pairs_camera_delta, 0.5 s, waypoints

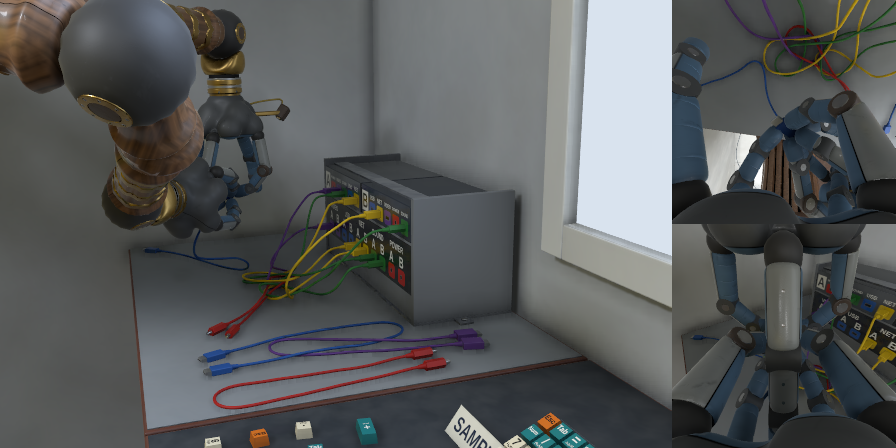R -198 -48 1242, 29 -5 96, 66 73 -16, 11, tips 0 -13 180, 13 0 180, 0 18 179, -15 1 180. L -188 -50 1274, 3 97 23, 96 4 -29, 11, tips 0 15 162, 116 0 177, 1 -15 162, -127 0 173. Base. Camera 1209, -3 -97 -23

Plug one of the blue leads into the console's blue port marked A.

R: position x=+1 y=-3 z=+3 grip=-10 thumb thumb_x=+0 thumb_y=+3 thumb_z=-3 index index_x=-7 index_y=+0 index_z=-4 middle middle_x=+0 middle_y=-9 middle_z=-3 ring ring_x=+8 ring_y=-1 ring_z=-5 | L: position x=+0 y=-3 z=-1 rotation rx=-0.1 ry=+0.0 rz=+0.1 grip=+6 thumb thumb_x=+0 thumb_y=+3 thumb_z=+0 index index_x=+0 index_y=+0 index_z=+0 middle middle_x=-1 middle_y=-3 middle_z=+0 ring ring_x=-2 ring_y=+0 ring_z=-1 | base forward=+0 left=+0 turn_left=+0.0
